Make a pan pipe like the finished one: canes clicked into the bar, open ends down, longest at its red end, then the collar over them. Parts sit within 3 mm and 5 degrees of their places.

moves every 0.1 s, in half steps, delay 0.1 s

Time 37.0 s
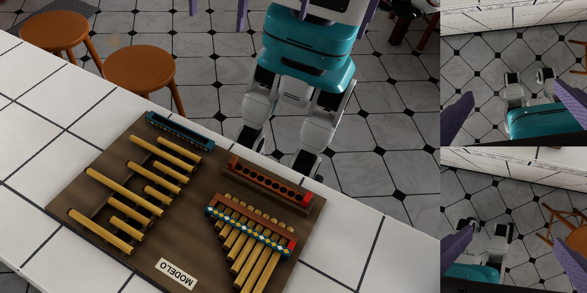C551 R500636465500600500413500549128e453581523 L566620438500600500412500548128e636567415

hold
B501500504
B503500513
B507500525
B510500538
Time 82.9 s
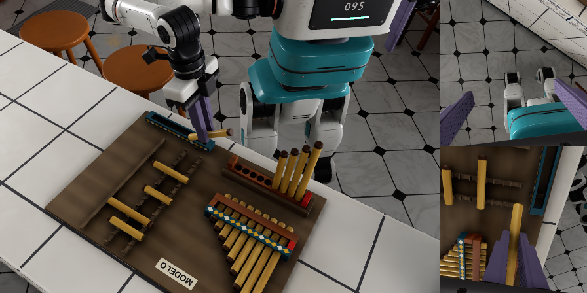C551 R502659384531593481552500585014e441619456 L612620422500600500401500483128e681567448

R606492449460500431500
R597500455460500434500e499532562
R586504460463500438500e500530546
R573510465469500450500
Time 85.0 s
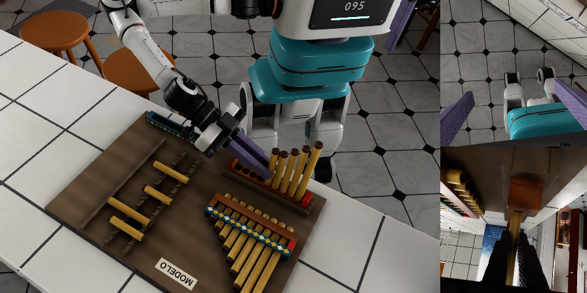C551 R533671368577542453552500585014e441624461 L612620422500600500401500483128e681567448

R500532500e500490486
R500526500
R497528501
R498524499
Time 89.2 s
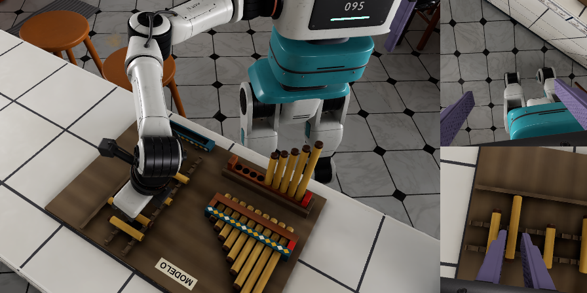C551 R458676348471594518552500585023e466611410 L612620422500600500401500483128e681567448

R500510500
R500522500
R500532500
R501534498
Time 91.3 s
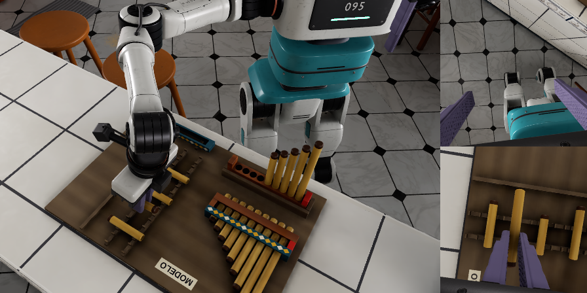C551 R466667349491599505552501586014e457610419 L612620422500600500401500483128e681567448

R597440532463500433500
R617454539462500432500
R629466545463500431500
R634480546463500431500
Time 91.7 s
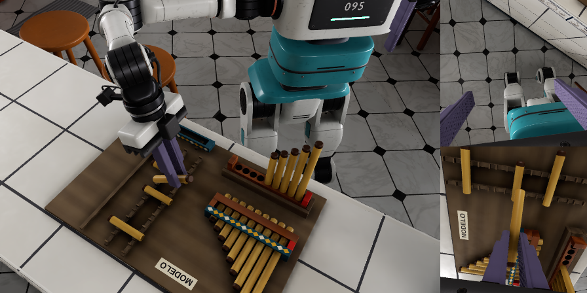C551 R489657357537590476552501585014e444616443 L612620422500600500401500483128e681567448

R632488545461498430500
R623496543463498431500e483528612 Le500498500
R609498539465500435500e495528589
R591502531470500448500e500522556
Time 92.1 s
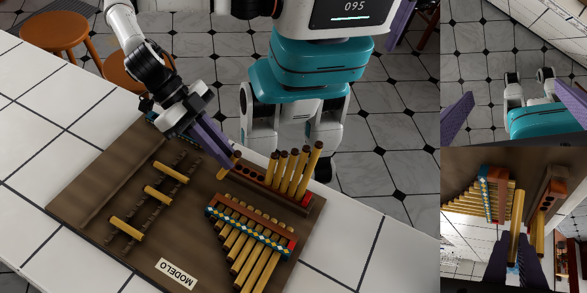C551 R516655366573552456551501586014e441621466 L612620422500600500401500483128e681567448

R568510525481500465500e501518530
R551512518491500482500
R535510512497500493500
R522508508
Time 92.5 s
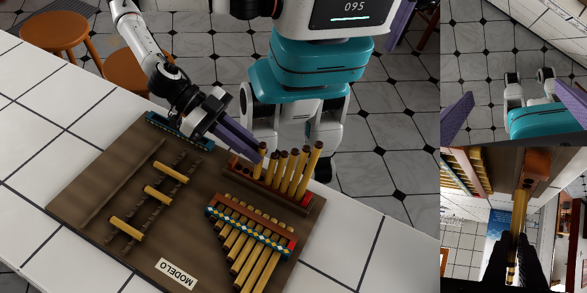C551 R528657370580535451552500586014e441624470 L612620422500600500401500483128e681567448

R509506504
hold
hold
hold
R498504499
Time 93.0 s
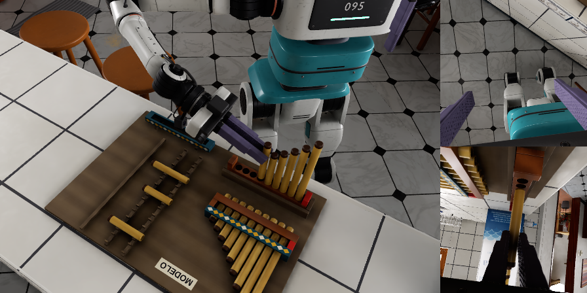C551 R529657371580535452552500586014e441623469 L612620422500600500401500483128e681567448

R500510500
R500512500
R500514500
R498522499
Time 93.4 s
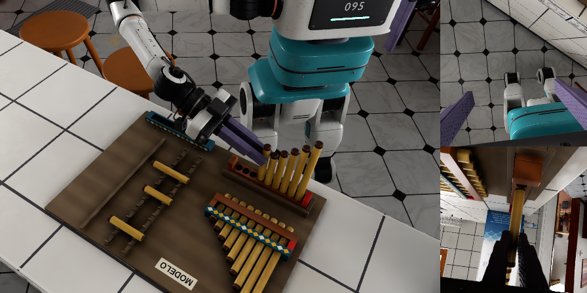C551 R529660371580535452552500586014e441624469 L612620422500600500401500483128e681567448

R498530499
R500534500
R502536501
R500532500
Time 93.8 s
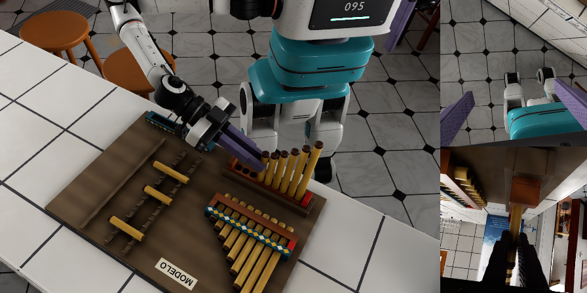C551 R529667371580535452552500586014e441624467 L612620422500600500401500483128e681567448

R500526500
R500526500
R497524501
R498512499
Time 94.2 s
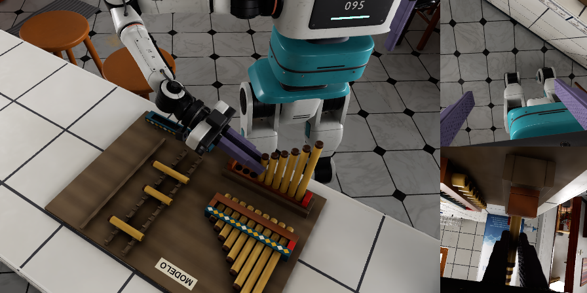C551 R529667371581532451552501586014e441625467 L612620422500600500401500483128e681567448

R500500500
R499494502
R499492502
hold
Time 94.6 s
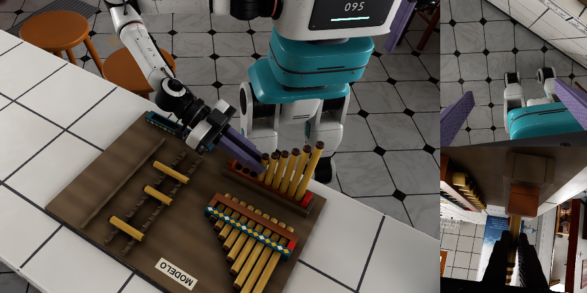C551 R529667371580535452552500586014e441624468 L612620422500600500401500483128e681567448

R499496502500500500500
hold
hold
R500504500
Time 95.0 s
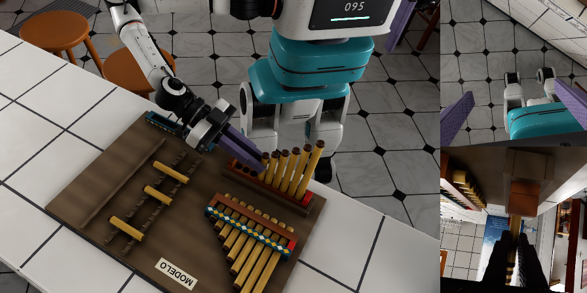C551 R529666371580534451552500586014e441624468 L612620422500600500401500483128e681567448

R500508500500500500510
R497508501500500500509
hold
R500502500
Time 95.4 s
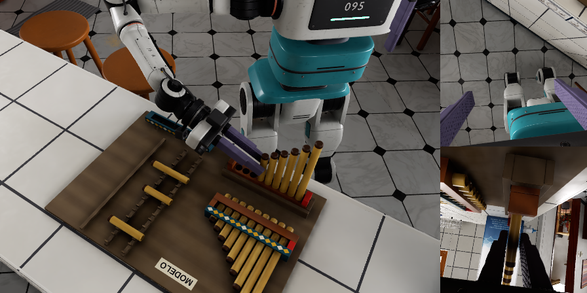C551 R529667371580534451552500586023e441624468 L612620422500600500401500483128e681567448

R500498500
R491494506
R479488512
R459482518
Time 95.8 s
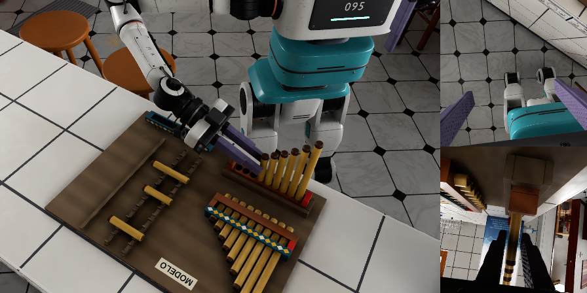C551 R527666372580535451552500586023e441624470 L612620422500600500401500483128e681567448

R436484522502500504500
R410496521510500517500
R391512517518500530500
R372526514523500540500
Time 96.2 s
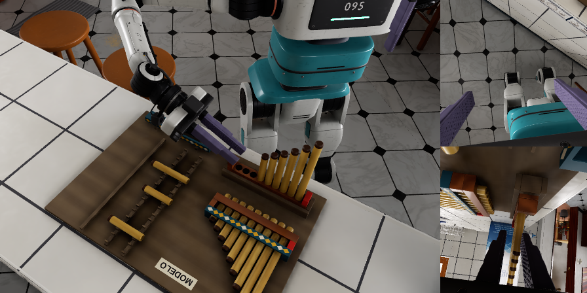C551 R508665377575547454552500585023e442622480 L612620422500600500401500483128e681567448

R358534512527500545500
R361536511529500549500
R376536512529500549500e495486465
R402530508527500545500
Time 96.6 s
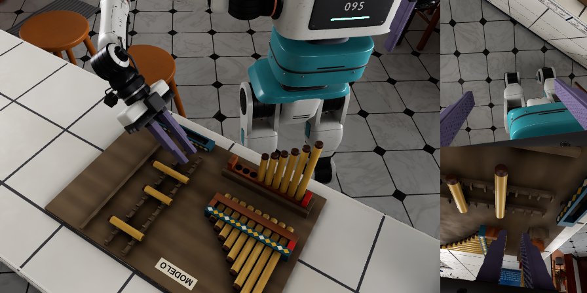C551 R479672380554578468552500586023e441617477 L612620422500600500401500483128e681567448

R429522505523500540500
R459518503515500527500
R481510499507500515500
hold
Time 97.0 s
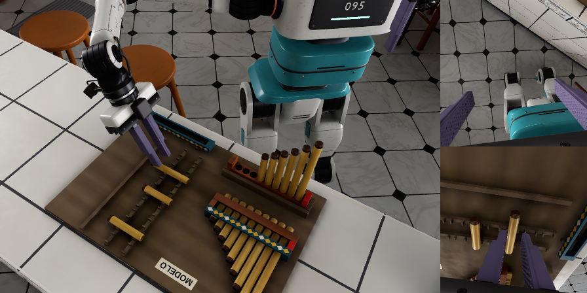C551 R469676381536590478552500585023e441616471 L612620422500600500401500483128e681567448

R500502500
hold
hold
R500510500
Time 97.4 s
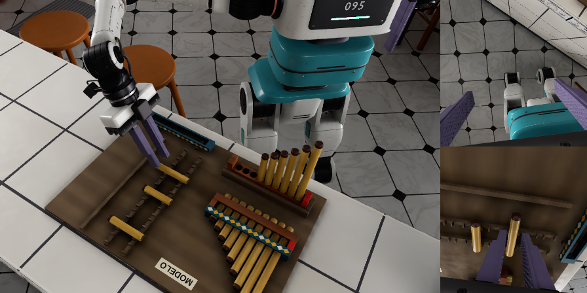C551 R469676381536591478552500585023e441615471 L612620422500600500401500483128e681567448

R500522500
R500530500
R500532500
R500526500
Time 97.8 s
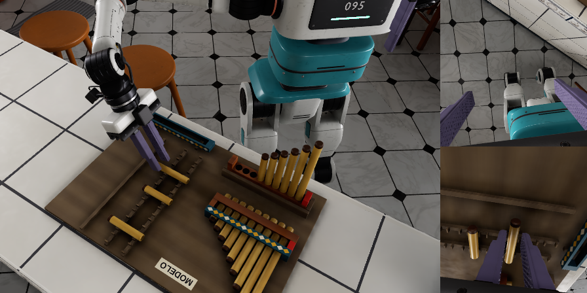C551 R469682381536591478552500586023e441615471 L612620422500600500401500483128e681567448

R500516500
R500508500
hold
hold
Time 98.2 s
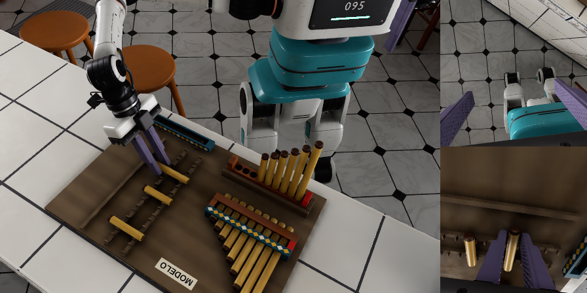C551 R469684381536591478552500585023e441615471 L612620422500600500401500483128e681567448

R500500500500500500477
hold
hold
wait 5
R500488500
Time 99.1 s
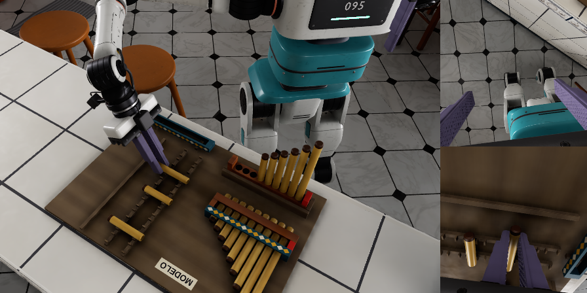C551 R469684381536591478552500585014e441615471 L612620422500600500401500483128e681567448

R500474500
R503460499504504498500
R506450499509510494500
R514448497521524488500
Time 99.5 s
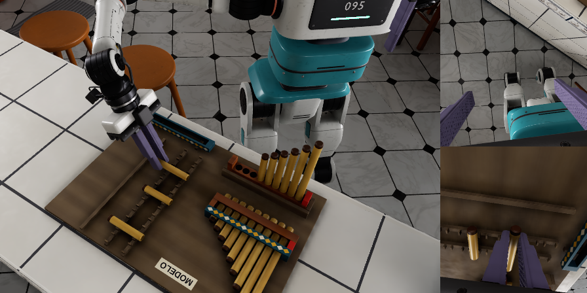C551 R469678381536591479554498584014e441615470 L612620422500600500401500483128e681567448

R524448497534538479500
R534448497548554472500
R544446496558568465500
R554452496565574462500
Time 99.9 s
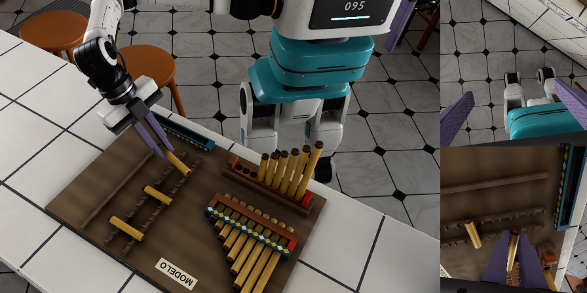C551 R475666380547588491575466557014e441616460 L612620422500600500401500483128e681567448

R562458494565576462500
R571466493565576462500
R574472490566578460500
R577480490566578460500
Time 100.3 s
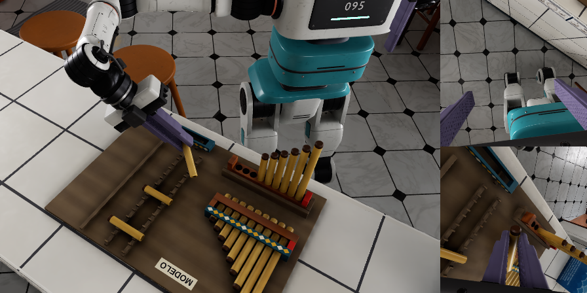C551 R489657379569573497572432486014e441616456 L612620422500600500401500483128e681567448

R576486489566578460500e494500527
R574494490566578460500e496500538
R573498489566576460500
R567500490566576460500
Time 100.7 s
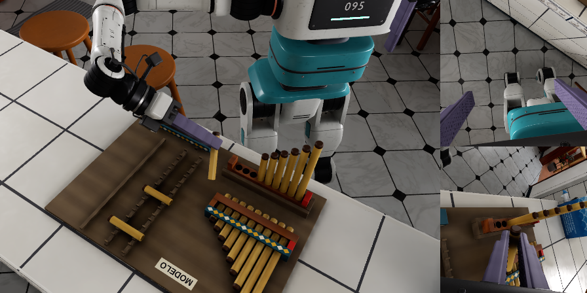C551 R506655376583554483523440423014e441615463 L612620422500600500401500483128e681567448

R559502492565576462500
R551506493557568466500
R543508493548556472500
R536508493536542479500
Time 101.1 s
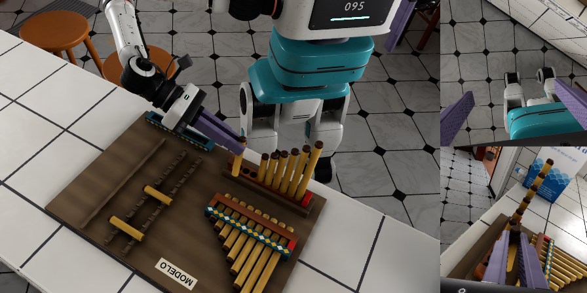C551 R518656374581543461465482408014e441611471 L612620422500600500401500483128e681567448

R529508496523528487500
R523506499512514494500
R516506499
hold
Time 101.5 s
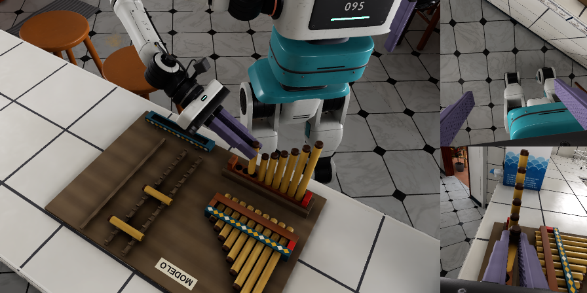C551 R524657373577542453448500415014e441609471 L612620422500600500401500483128e681567448

R503504499
hold
hold
hold
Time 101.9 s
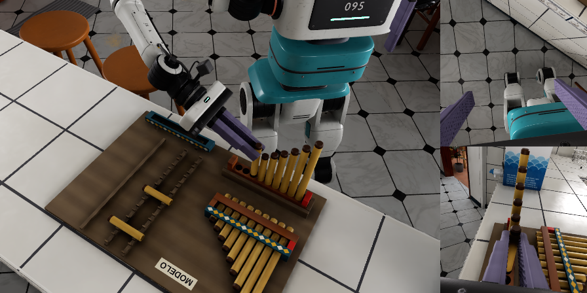C551 R525658373577542453448500414014e441610470 L612620422500600500401500483128e681567448

R499504502
R501508503
R502510501
R500514500
R498522499
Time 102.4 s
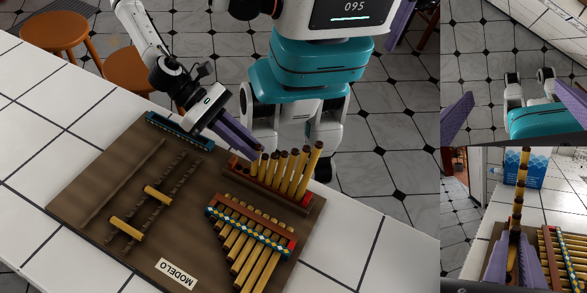C551 R525660373577542453448500414014e441610470 L612620422500600500401500483128e681567448

R500530500
R500534500
R500536500
R500532500
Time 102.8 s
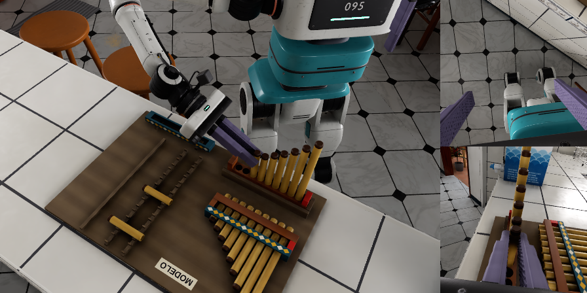C551 R525666373578542453448500414014e441612468 L612620422500600500401500483128e681567448

R500526500
hold
hold
R500512500505500503500e499508502
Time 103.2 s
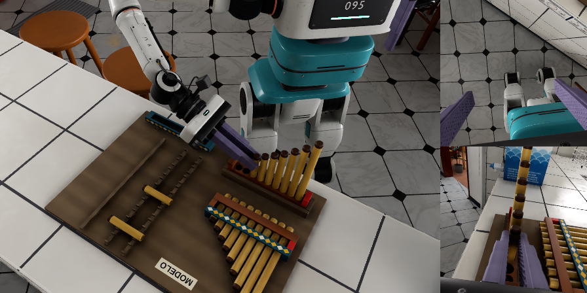C551 R525668373578540452448499414014e441613467 L612620422500600500401500483128e681567448

R500500500e499502504
R500494500
R499490502
hold
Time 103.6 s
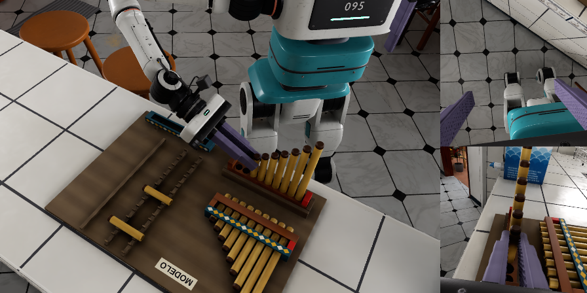C551 R525667373578542453448500414014e441613468 L612620422500600500401500483128e681567448

hold
hold
R499502502
R499508502500500500510
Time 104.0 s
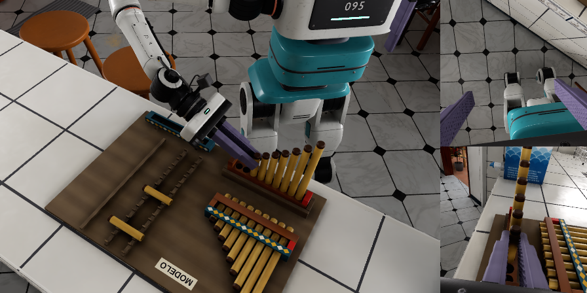C551 R525667373577542453448500414014e441613468 L612620422500600500401500483128e681567448

R499508502500500500509
hold
hold
R497500501
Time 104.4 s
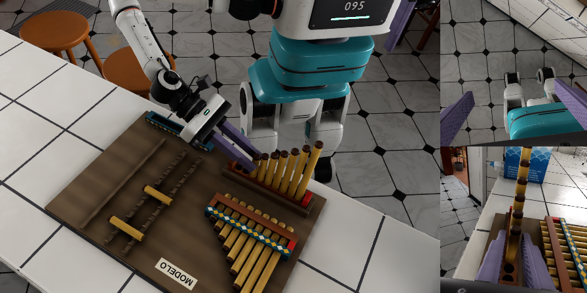C551 R525668373578542453448500414024e441613468 L612620422500600500401500483128e681567448

R489492505
R480484508
R465480512
R448480508502500501500
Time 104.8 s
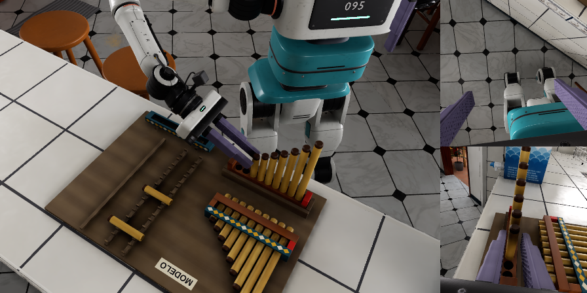C551 R521665375577542453448500415023e441611472 L612620422500600500401500483128e681567448

R431488491505500506500
R417502472508500513500
R396514453511500520500
R378520441513500523500e497514452
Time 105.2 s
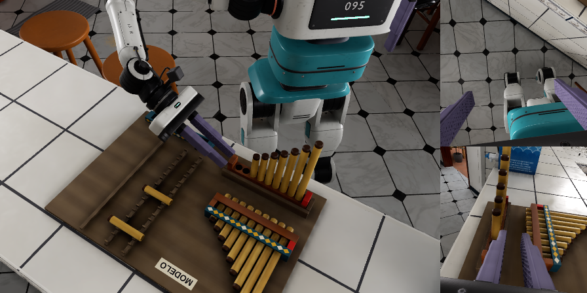C551 R502664370573552455448500415023e441609472 L612620422500600500401500483128e681567448

R365526432516500526500
R360528428515500527500
R362530432515500527500
R370528435515502527500
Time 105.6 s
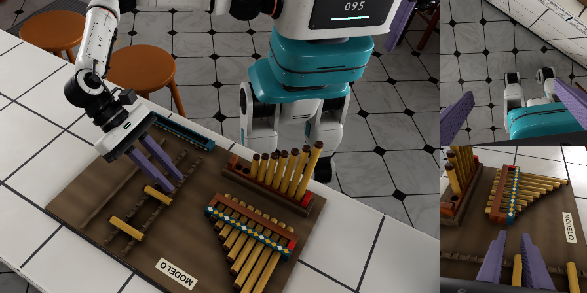C551 R472670356562569463449500414023e442616455 L612620422500600500401500483128e681567448

R388528445516502530500
R406524453514500529500
R431518462512500525500
R452514474511502520500
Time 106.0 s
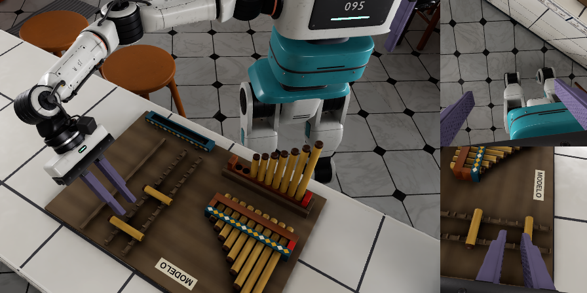C551 R451675346548583472449501414023e448622435 L612620422500600500401500483128e681567448

R472508484505502513500
R487504491
R495502497
hold
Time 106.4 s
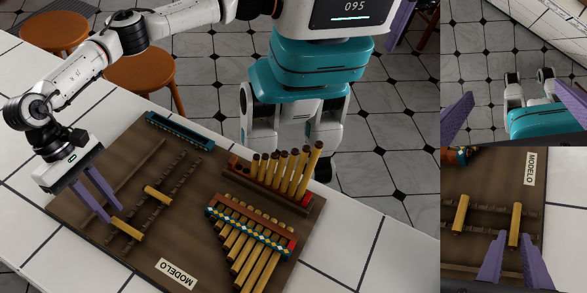C551 R447676344543586474448500415023e450623430 L612620422500600500401500483128e681567448

hold
R500510500
R500522500
R500530500
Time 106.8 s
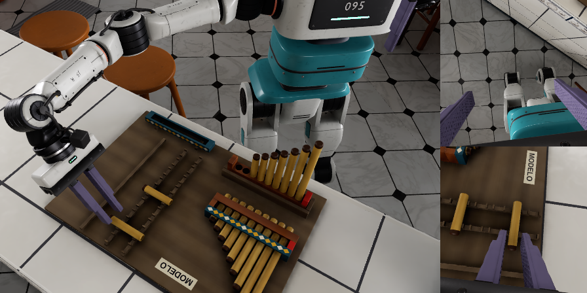C551 R447678344543586474448500415023e450623431 L612620422500600500401500483128e681567448

R500532500
R500526500
R500516500
hold
